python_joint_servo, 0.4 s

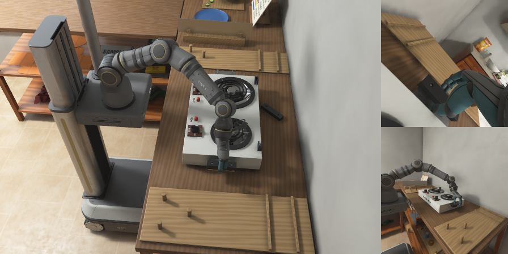R joints 2 55 -39 70 -5 49 70, 524 -318 74, -4 1 -100, -2 -100 -1, 39, tips 12 13 104, 17 65 105, 4 64 106. Torso joints 551. Base. Camera 479 -1096 1140, -6 67 -74, 100 9 0
arm.servo_j([0.040, 0.957, -0.673, 1.214, -0.083, 0.856, 1.217])
arm.gripper.move(0.039)
arm.move_thumb(0.012, 0.013, 0.104)
arm.move_index(0.017, 0.065, 0.105)
arm.move_middle(0.004, 0.064, 0.106)
torso.move(0.551)
base.move(0.000, 0.000, 0.000)

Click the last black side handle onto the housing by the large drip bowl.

arm.servo_j([0.003, 0.879, -0.677, 1.209, -0.103, 0.914, 1.172])
arm.gripper.move(0.037)
arm.move_thumb(0.012, 0.014, 0.104)
arm.move_index(0.018, 0.064, 0.105)
arm.move_middle(0.004, 0.064, 0.105)
